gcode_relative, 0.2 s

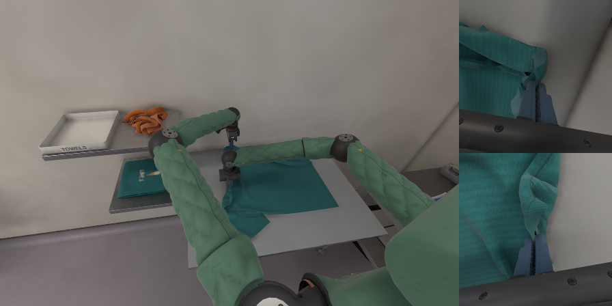R 756 239 47, 0 0 -100, -5 100 0, 4. L 973 208 154, 1 0 -100, 100 5 1, 3. Base. Camera 22 332 966, 73 -9 -67, -11 -99 2

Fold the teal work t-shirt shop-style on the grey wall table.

T1 G91 G1 X3.6 Y17.4 Z2.1 A0.0 B0.0 C0.0 S5.4
T2 G91 G1 X0.0 Y0.0 Z0.0 A0.0 B0.0 C0.0 S0.0
